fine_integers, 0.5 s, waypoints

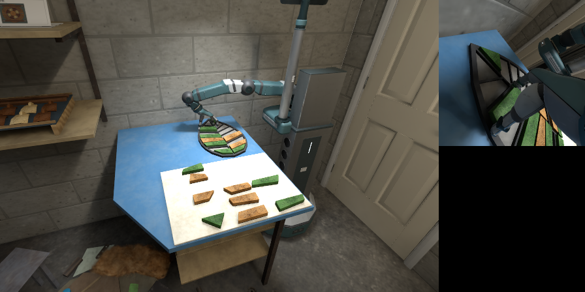R 171 566 32, -14 0 -99, 0 -100 0, 94, tips 15 -10 124, 22 96 127, 4 103 125. Base. Camera -1054 913 711, 79 -28 -54, -32 -95 2
17143,56565,3176,31313,0,-2195,9426,1495,-1010,12367,2163,9564,12721,385,10268,12502,0,0,0

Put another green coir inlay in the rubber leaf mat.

17169,56556,3226,31413,-107,-2206,9600,1595,-1310,12267,2185,9998,12618,374,10717,12508,-3,0,6
